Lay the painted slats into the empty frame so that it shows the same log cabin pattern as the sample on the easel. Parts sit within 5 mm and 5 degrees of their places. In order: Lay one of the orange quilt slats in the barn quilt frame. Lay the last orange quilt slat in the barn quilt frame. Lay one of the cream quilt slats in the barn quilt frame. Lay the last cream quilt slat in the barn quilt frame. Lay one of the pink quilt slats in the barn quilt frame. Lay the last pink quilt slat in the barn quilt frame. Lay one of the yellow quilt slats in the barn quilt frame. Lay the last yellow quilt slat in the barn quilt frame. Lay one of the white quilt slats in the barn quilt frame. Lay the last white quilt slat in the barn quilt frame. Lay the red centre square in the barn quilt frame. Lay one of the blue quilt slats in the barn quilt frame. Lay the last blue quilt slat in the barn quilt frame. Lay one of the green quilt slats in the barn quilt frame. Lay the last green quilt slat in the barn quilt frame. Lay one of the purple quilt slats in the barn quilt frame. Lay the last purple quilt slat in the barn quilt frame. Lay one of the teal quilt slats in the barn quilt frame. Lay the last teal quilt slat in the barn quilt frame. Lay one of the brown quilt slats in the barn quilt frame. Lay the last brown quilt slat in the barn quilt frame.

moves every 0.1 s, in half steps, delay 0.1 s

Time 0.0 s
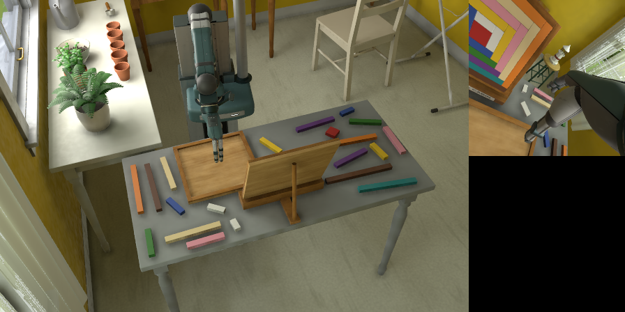C546 R466797553499600500511500401096t515488623i521606624m504606625e451727668

hold
R500496500
R500486500e500486500
R500474500e500470500
R500462500e500460500
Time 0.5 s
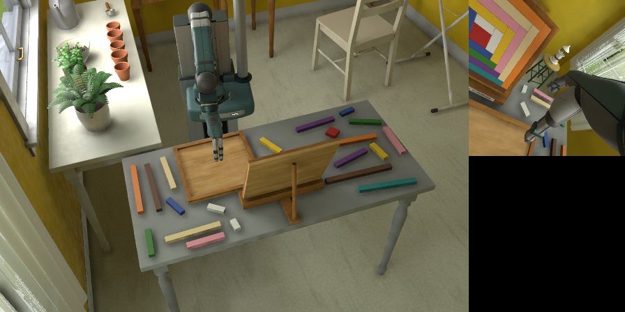C546 R466793553499600500511500401096t515488623i521606624m504606625e451724668

R500452500e500458500
R500448500e500458503
R499454501e500460500
R500460500e500460500
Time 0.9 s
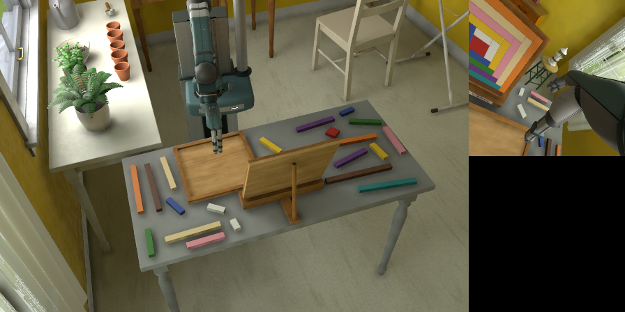C546 R466783553499600500510500401096t515488623i521606624m504606625e451715668

R500462500e500460500
R500460500e500460500
R500458500e500460500
R500460500e500460500
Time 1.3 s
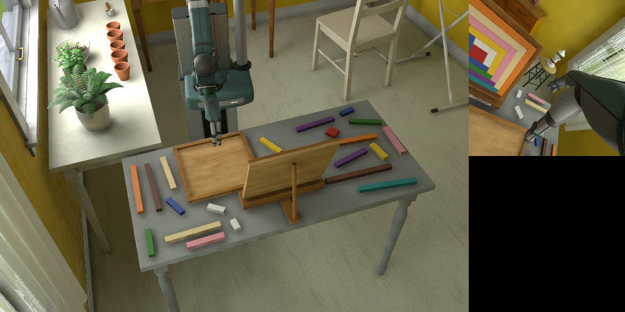C546 R466775553499600500510500401096t515488623i521606624m504606625e451708668

R500460500e500460500
R500460500e500460500
R500462500e500460500
R499466499e500460497
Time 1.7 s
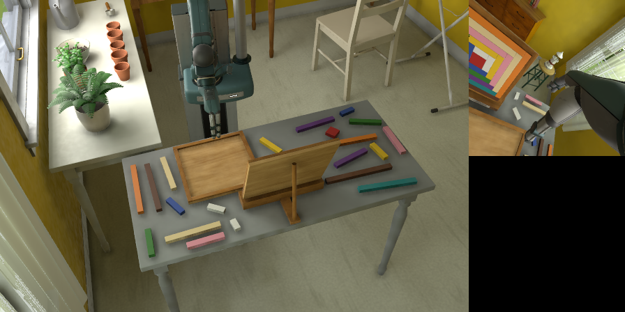C546 R466765553499600500511500401096t515488623i521606624m504606625e451697668

R499476499e500462497
R500488500e500478497
hold
hold
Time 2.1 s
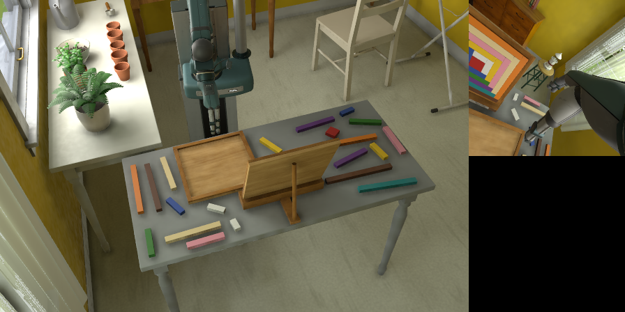C546 R466762553499600500510500401096t515488623i521606624m504606625e451692668

hold
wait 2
Ri499500500m500496500
Ri497500500m500476497
Ri496500500m501449480
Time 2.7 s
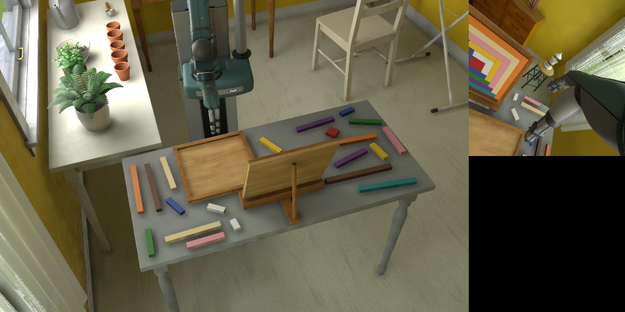C546 R466762553499600500510500401096t515488623i521606624m504604625e451692668

Ri495500500m502444456
Rm502463456
Rm501486471
hold
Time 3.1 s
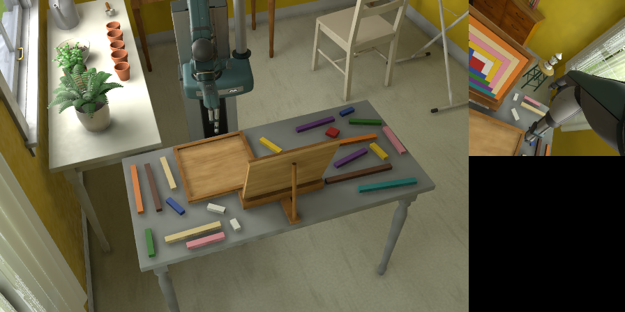C546 R466762553499600500510500401072t515488623i515605624m506545580e451692668

Rm500499494
hold
hold
hold
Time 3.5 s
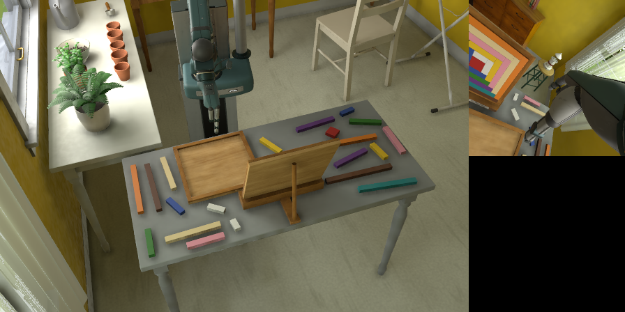C546 R466762553499600500510500401072t515488623i515605624m506544574e451692668

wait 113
Rt500510502i500484502
Rt500512502i500483502
Rt500512501i500485501
Rt500511500i500490500
Rt500509500i500489500
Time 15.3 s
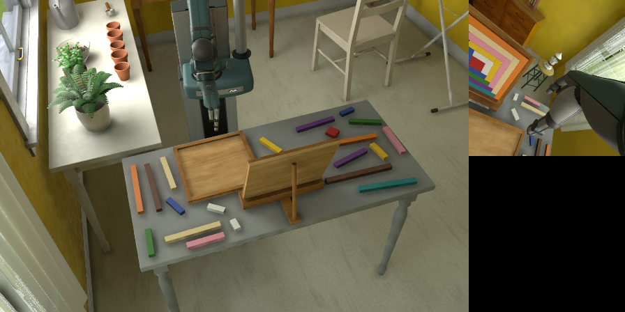C546 R466762553499600500510500401053t515499625i515589626m506544574e451692668

Rt500510500i500489500
Rt500510500i500489500
Rt500509500i500495500
Rt500509500i500494500
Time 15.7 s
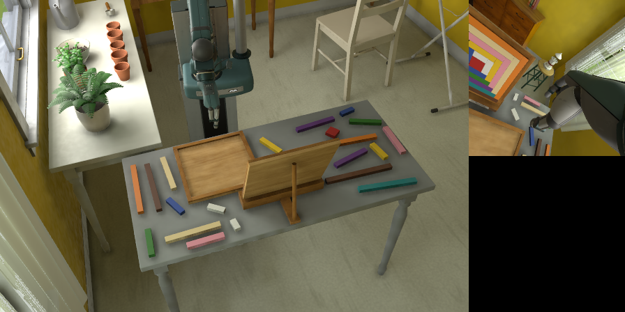C546 R466762553499600500510500401033t515512625i515576626m506544574e451692668

Rt500509500
Rt500502499i500493499
Rt500501500i500499500
Rt500505499i500495499 B494500500
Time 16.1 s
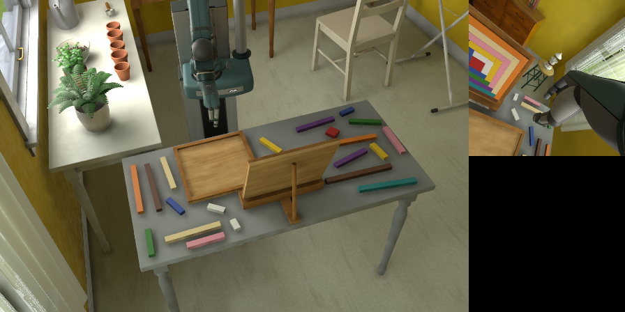C546 R466762553499600500510500401022t515519625i516570625m506544574e451692668

Rt500501500i500502500 B482500500
Rt500503500 B467500500
B454500500
B447500500
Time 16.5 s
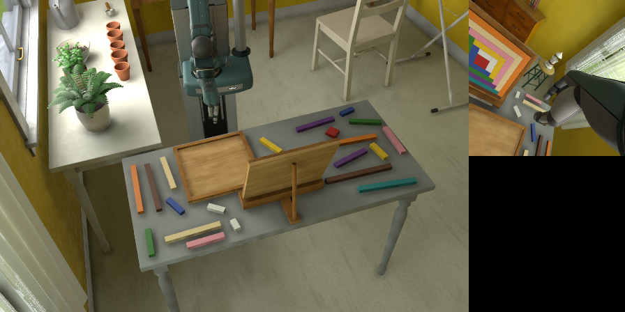C546 R465762560499600500510500401021t515521624i516570625m506544574e450692675

B446500501
B451500501
B460500500
B474500500
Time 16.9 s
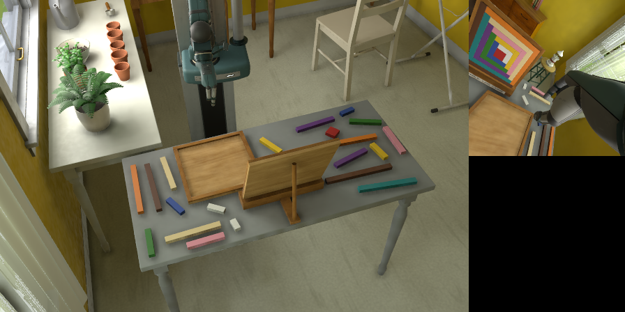C546 R462761584499600500511500401020t515522624i516571625m506544574e448692698

B490500501
B499500507
B501500517
B501500529
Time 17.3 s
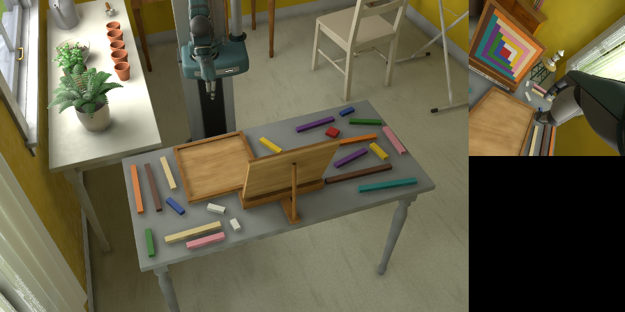C546 R464762590499600500512500401020t515522625i516571625m506544574e448692705

R501498504 B500500540
B500500549
B500500557
R501500501 B500500565
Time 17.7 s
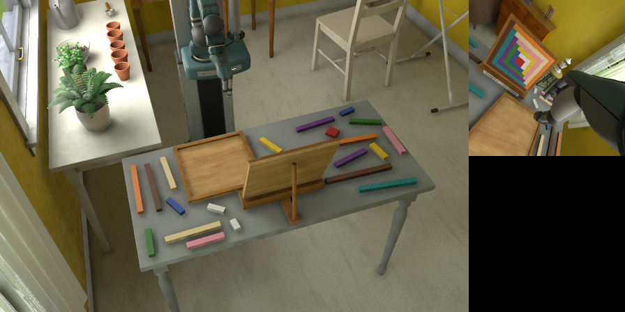C546 R482762594499600500525500403020t515522624i516571625m506544574e451692706

B500500571
B500500574
B500500576
B500500577
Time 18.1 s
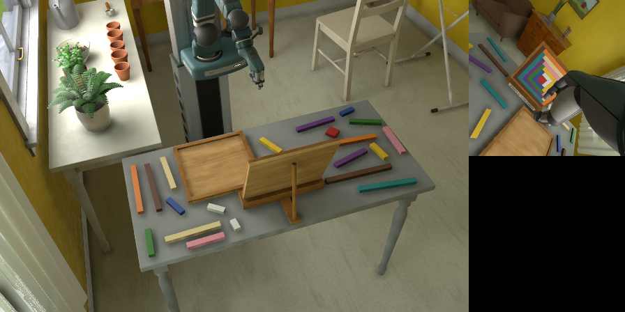C546 R511762606499600500545500411020t515522625i516571625m506544574e456692708

B500500577
B500500574
B500500568
B500500562
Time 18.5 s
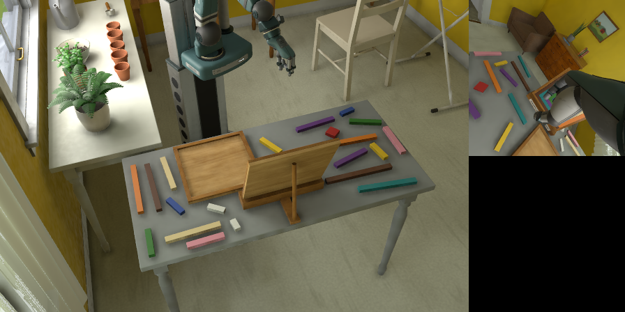C546 R538762624499600500565500424020t515522624i516571625m506544574e461692711

B500500555
B500500546
B500500536
B500500525
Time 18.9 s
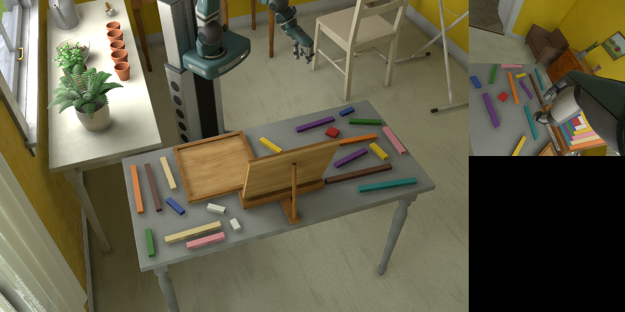C546 R553762640499600499576500435020t515522624i516571625m506544574e464692714

R499500499 B500500514
B503500504
B512500500
R503500497 B526500499
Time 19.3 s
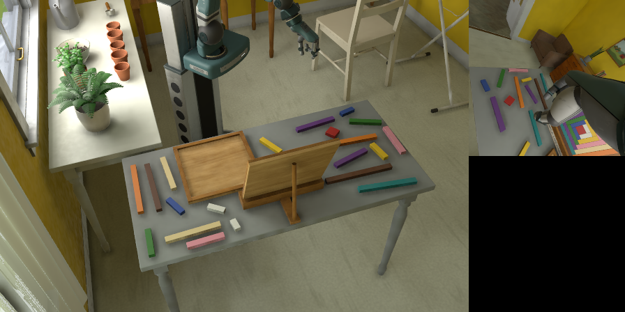C546 R557761644500600499578500438020t515522625i516571625m506544574e466692713

B539500499
B549500499
B556500499
B559500500
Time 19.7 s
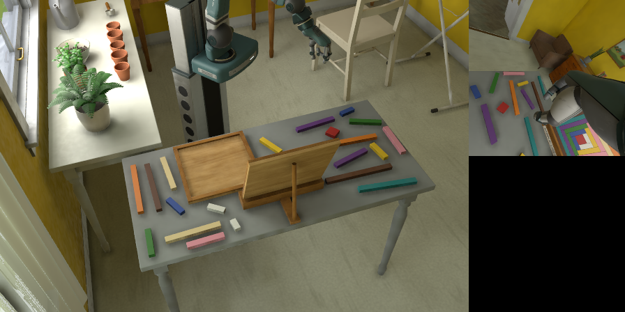C546 R571761632500600499578500438020t515522625i516571625m506544574e482692700

B557500500
B553500500
B545500500
B533500500
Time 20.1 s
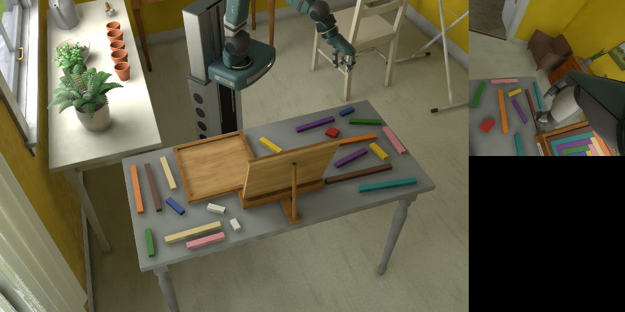C546 R589762618499600499578500438020t515522625i516571625m506544574e497692689

B519500500
hold
hold
hold
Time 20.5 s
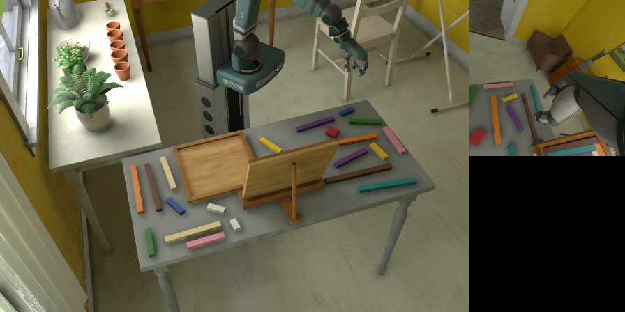C546 R596762612499600499578500438020t515522624i516571625m506544574e504692683

hold
R478510493501506499500
R445520487503514500500
R412532479504522499500
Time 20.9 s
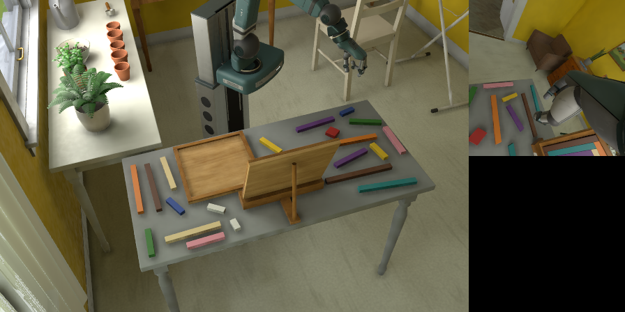C546 R592763612500600500576500435020t515522624i516571625m506544574e502692684

R387544472504530499500
R374548467504534499500
R370548466504536499500
R369550464504540499500
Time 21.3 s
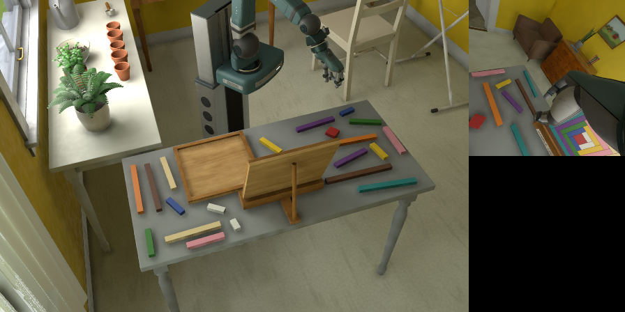C546 R569773606502600504559502419020t515522624i516571625m506544574e494691691

R367550466504542499500
R365548465504542499500
R365548465504544499500
R362548465503544497500
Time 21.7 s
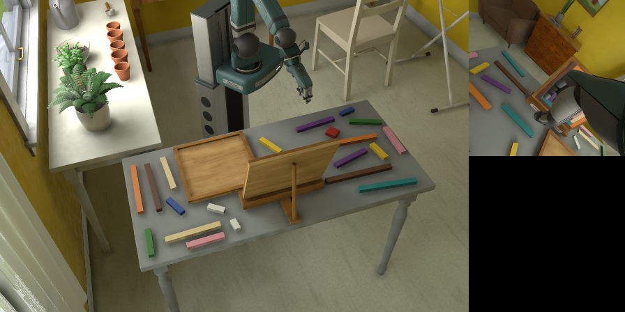C546 R542783600506600506531504405020t515522624i516571625m506544574e493692695

R360548467501546499500
R362548468500546497500
R360550469500546497500
R359548471500546497500
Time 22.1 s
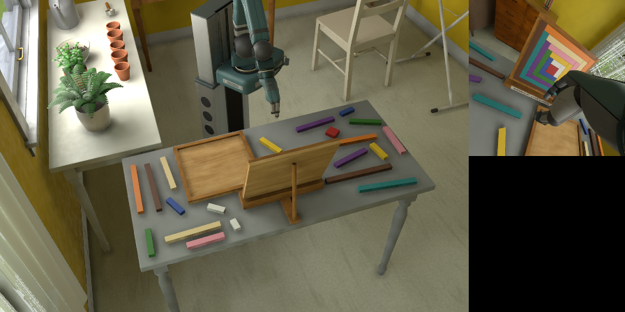C546 R515794593512599505497506400020t515522624i516571625m506544574e496691691

R357548472500548497500
R358548473499546496500
R360548475497544497500
R358548476497542497500
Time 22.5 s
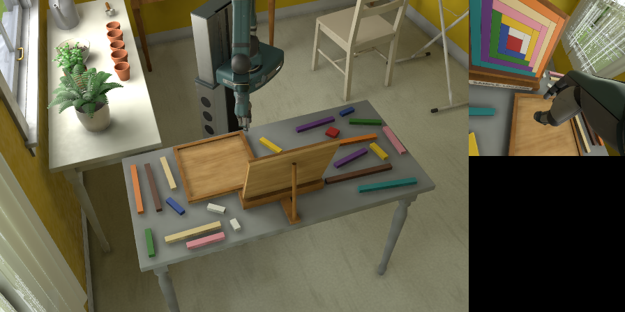C546 R487805587517598501464507407020t515522624i516571625m506544574e494692677

R357548478497542497500
R360548478496540496500
R361548479496538496500
R361548479496536496500
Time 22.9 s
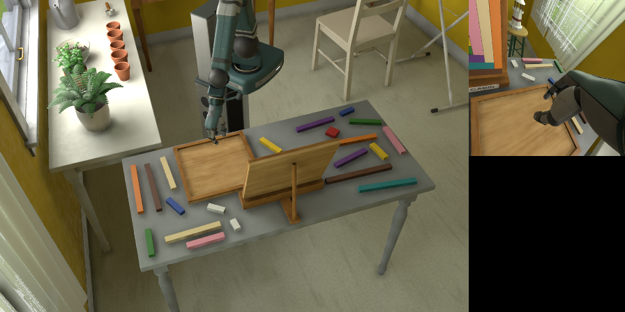C546 R459815581521598493437508422020t515522625i516571625m506544574e484697661

R361548479496536496500
R361548479495534497500
R362548481495532497500
R365548481495530497500
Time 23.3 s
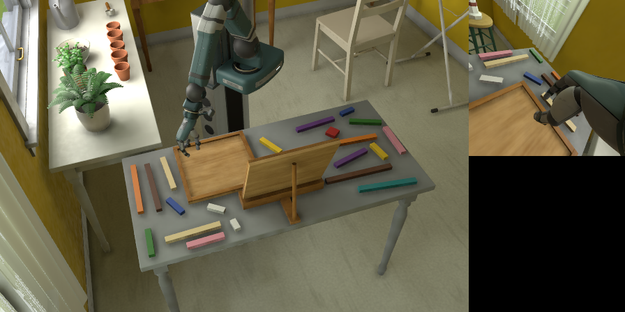C546 R434824576522597486422509439020t515522625i516571625m506544574e472704652

R367548480495528497500
R367548480496528496500
R367550480493528495500
R367550480493526495500
